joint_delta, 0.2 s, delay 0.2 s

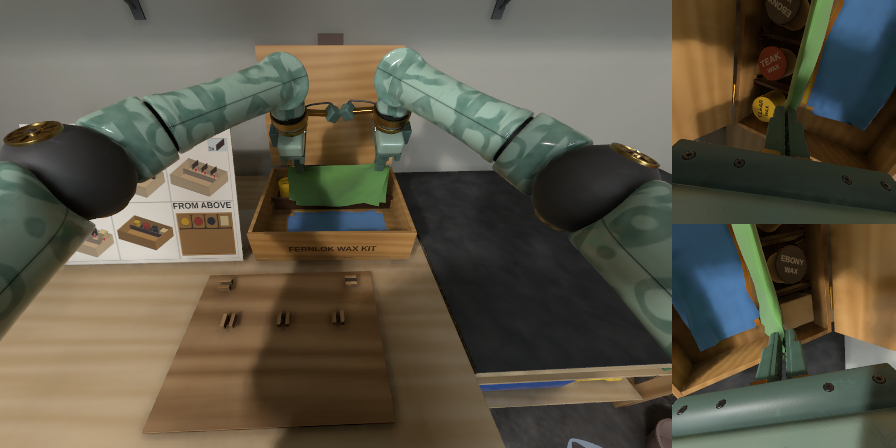R joints 108 9 -76 51 101 -103 -19, 737 -103 162, 38 0 -92, 92 2 38, 7. L joints 113 8 -89 50 108 -96 -18, 735 89 158, 38 0 -92, -92 -1 -38, 2. Torso joints 198. Base. Head 0 42. Camera 215 0 436, 74 0 -67, 0 -100 0

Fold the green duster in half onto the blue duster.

R482499497496466536484501 L482501496502465535491498 B500500500
